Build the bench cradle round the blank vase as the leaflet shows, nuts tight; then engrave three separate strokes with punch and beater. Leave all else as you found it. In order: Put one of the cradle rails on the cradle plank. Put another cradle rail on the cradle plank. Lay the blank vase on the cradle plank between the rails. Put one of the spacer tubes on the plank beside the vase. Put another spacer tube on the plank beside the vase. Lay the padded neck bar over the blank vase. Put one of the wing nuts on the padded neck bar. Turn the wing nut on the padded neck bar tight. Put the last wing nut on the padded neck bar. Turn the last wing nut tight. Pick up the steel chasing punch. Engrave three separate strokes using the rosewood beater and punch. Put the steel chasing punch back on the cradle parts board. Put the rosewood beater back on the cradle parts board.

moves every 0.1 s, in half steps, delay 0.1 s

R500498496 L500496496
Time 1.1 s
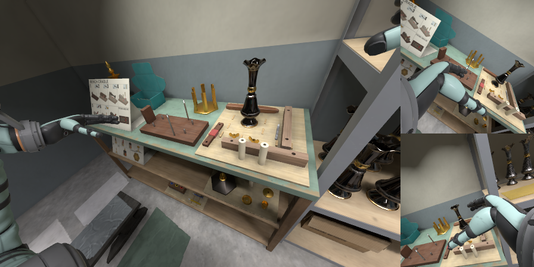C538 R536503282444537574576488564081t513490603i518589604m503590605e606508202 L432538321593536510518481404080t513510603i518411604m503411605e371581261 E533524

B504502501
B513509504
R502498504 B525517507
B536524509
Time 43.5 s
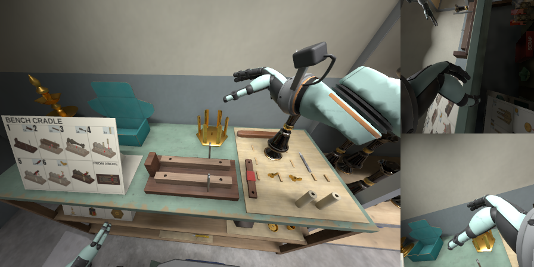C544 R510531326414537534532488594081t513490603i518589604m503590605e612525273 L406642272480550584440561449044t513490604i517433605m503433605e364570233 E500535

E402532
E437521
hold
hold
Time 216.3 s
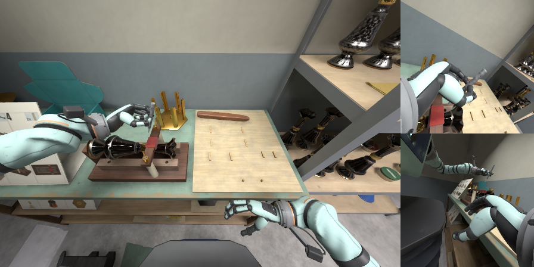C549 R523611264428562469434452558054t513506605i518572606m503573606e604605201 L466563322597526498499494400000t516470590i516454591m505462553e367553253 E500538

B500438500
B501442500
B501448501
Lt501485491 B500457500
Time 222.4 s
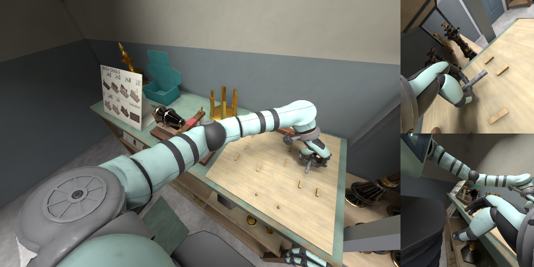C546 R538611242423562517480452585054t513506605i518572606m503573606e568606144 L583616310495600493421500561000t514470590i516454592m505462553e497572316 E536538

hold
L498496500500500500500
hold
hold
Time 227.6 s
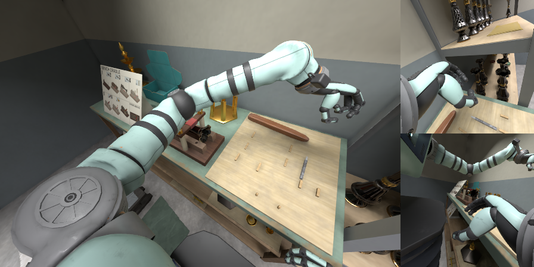C546 R538611242423562517480452585054t513506605i518572606m503573606e568606144 L579561310524583450403516480012t514478591i514443592m505464562e476553334 E536538

L490480498488486498500
L496494498
hold
hold
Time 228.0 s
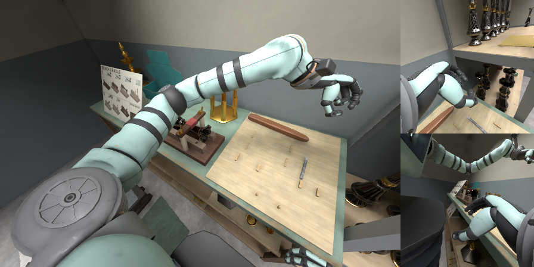C546 R538611242423562517480452585054t513506605i518572606m503573606e568606144 L577555310533577445408514464012t514478591i514443592m505464562e472551336 E536538

hold
L498496498
hold
hold
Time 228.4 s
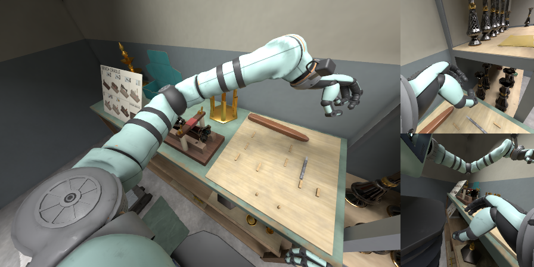C546 R538611242423562517480452585054t513506605i518572606m503573606e568606144 L577555310533577445408514464012t514478591i514443592m505464562e472551335 E536538

hold
hold
hold
hold
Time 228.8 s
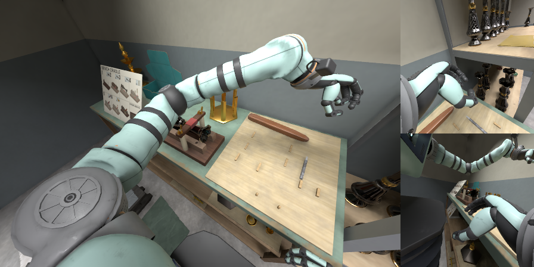C546 R538611242423562517480452585054t513506605i518572606m503573606e568606144 L577555310533577445408514465012t514478591i514443592m505464562e472551335 E536538

done
